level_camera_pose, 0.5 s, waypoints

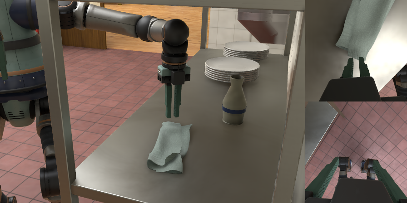R -413 259 786, 0 100 0, -98 0 -20, 80. L 55 395 864, -1 100 0, -95 -1 -30, 12. Camera 432, 0 38 92, 100 0 0
R397565447500600500402500480080 L514599466499600500405499470012

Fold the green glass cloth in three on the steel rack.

L515599465499600501419500441040
